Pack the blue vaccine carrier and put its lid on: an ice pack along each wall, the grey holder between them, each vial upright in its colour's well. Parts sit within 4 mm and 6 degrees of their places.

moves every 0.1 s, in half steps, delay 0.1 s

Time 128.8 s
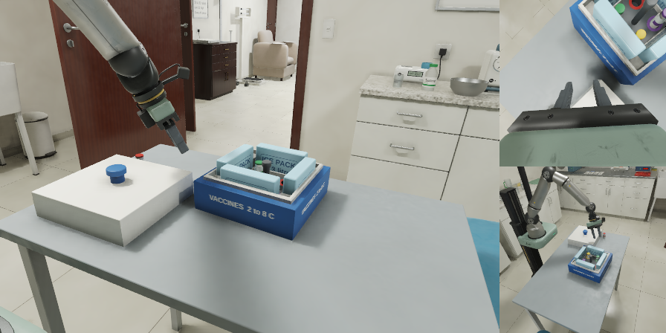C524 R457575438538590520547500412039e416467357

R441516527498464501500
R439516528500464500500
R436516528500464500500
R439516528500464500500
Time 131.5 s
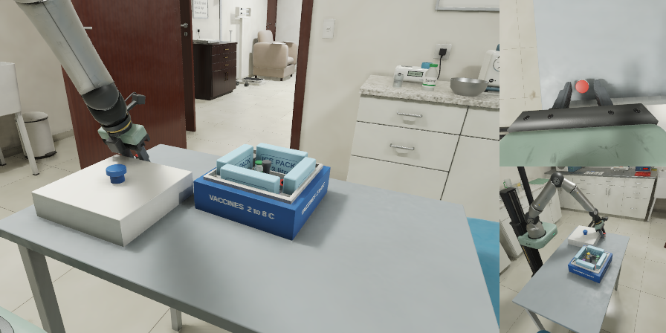C524 R427594456518591539591500459029e414477370

hold
hold
hold
R502480499
R506454498e520478476
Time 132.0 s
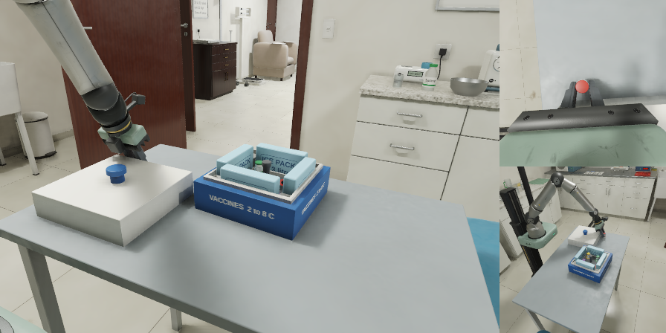C524 R427594456518591539591500459023e414477370

R517432496500504500500e528468463
R533424491500510500500
R556430483500516500500
R578446475500520500500
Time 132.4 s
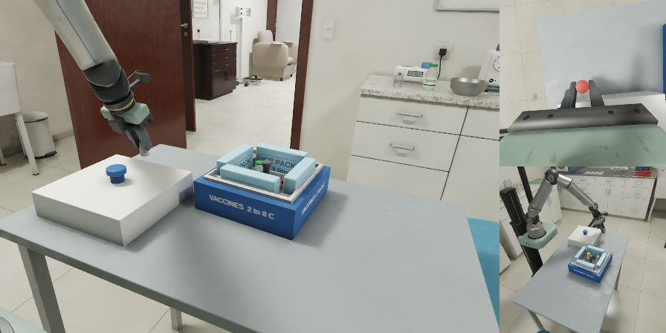C524 R432579454520590538589500455023e419470363

R590464471498524501500
R594476471498524501500
R597480471500526500500
R599480470500526500500
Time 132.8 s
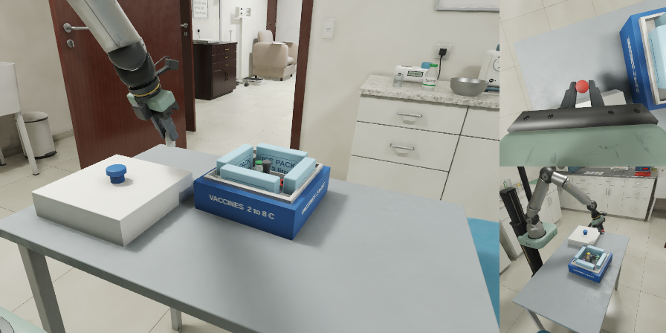C524 R453571448526591533579500439023e424466356

R599478470500526500500
R599480470500526497500
R597480468500526497500
R596480469500526500500
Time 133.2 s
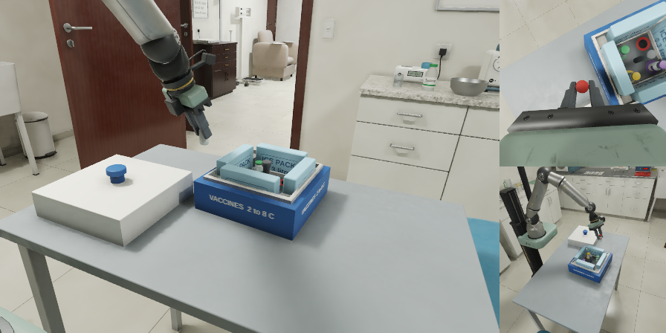C524 R475567441532590528565500424023e429465353

R596480469500524500500
R596482469500524500500
R597482468500526500500
R597486468500526500500
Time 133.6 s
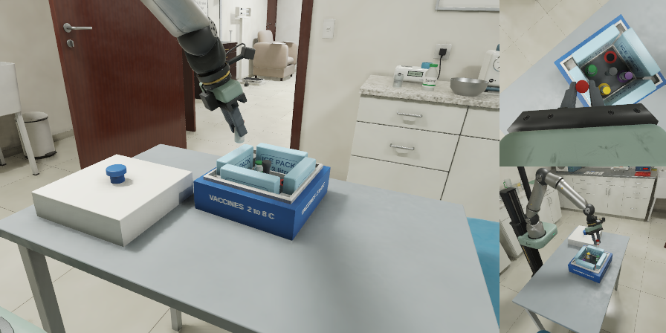C524 R496562434537591521550500413023e435465352

R595502468499526498500
R590522471499524498500
R572550477500518500500
R549572483502514499500
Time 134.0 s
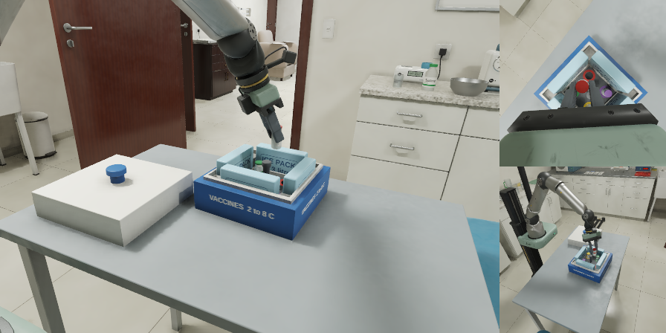C524 R517565427540591513532499405023e443469355

R528572490
R510560498
R503540498500502500500
R500524500
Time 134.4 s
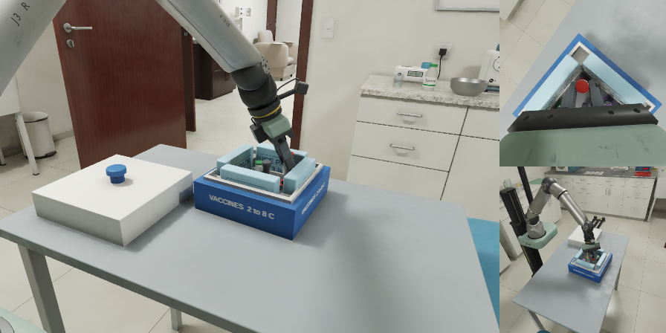C524 R522579425541591511527500404023e448476362

R498510501
R500506500
hold
hold
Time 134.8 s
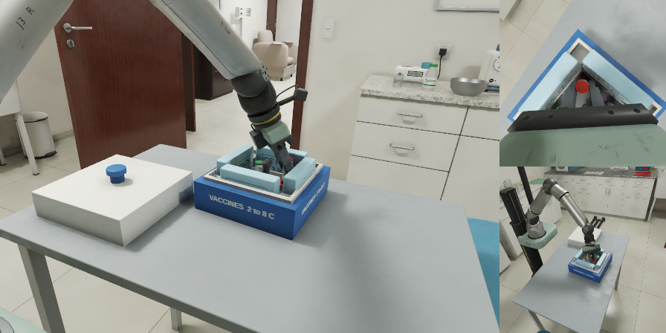C524 R522582425541591511527500404023e448478363

hold
R499508498
R496518498500498500500
R497522500
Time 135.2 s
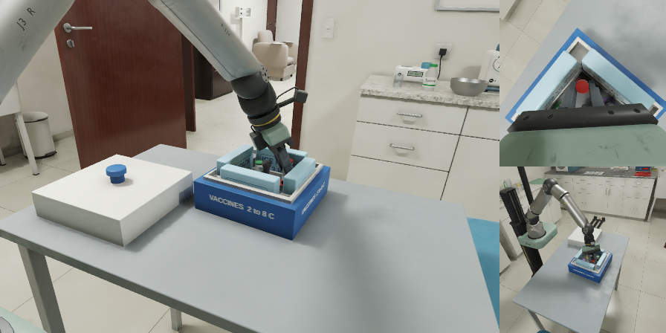C524 R522583425541591511527500404023e448478363

R500520500
R500518500
R500514500
hold
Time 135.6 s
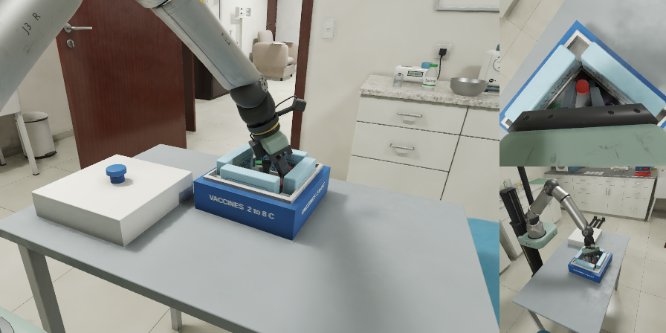C524 R522587425541591512528500404023e449480365

hold
hold
R500500500500500500510
R500500500500500500508
hold
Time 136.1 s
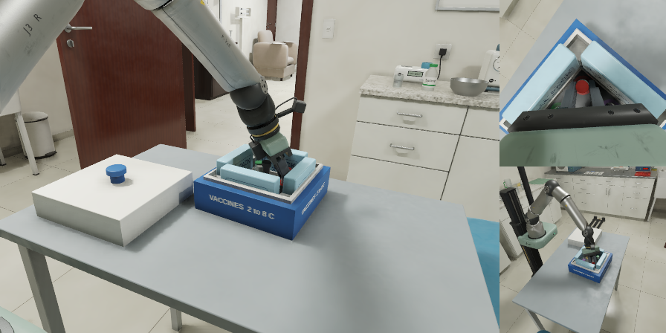C524 R522588425541591512528500404023e449480365

hold
R500488500
R498464501
R489440498500498500500e493468469
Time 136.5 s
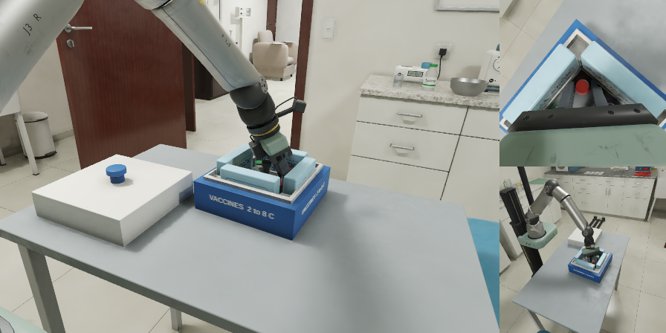C524 R522587425541591512528500404031e449480365

R475422496498494501503
R451424493498488501507
R423444491500480503500
R406466488501476502505
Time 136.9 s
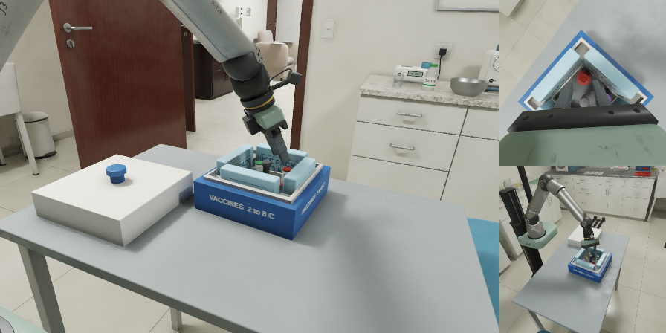C524 R516572424540591513533499406038e444471356

R398486486500474500500
R393500487498472501504
R395504486498472504500
R395504486500474503505
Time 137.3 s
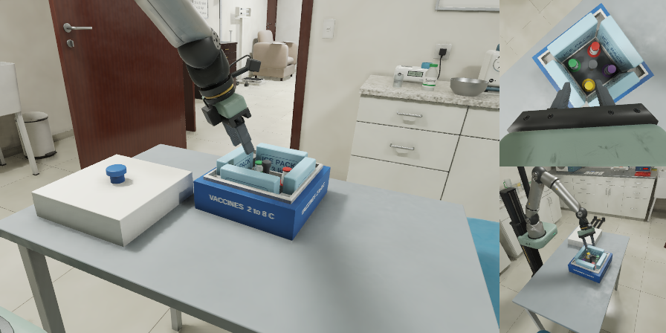C524 R493567421536591521551500414047e434462346

R393504487498474501500
R393504487498472501505
R395504486498472501500
R394504484497474502505
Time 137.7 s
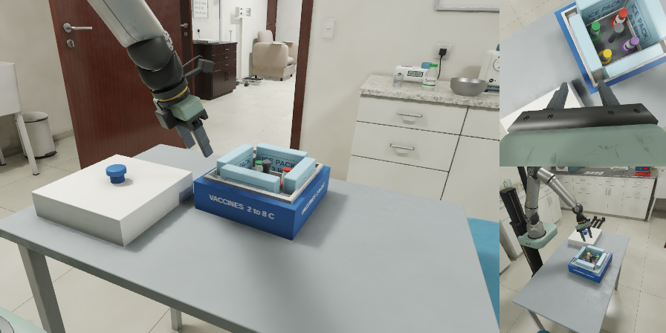C524 R469568418530591528568500427056e427457337

R392504485500474503500
R395504486500472503505
R395502486498472501500
R403504487498476501503
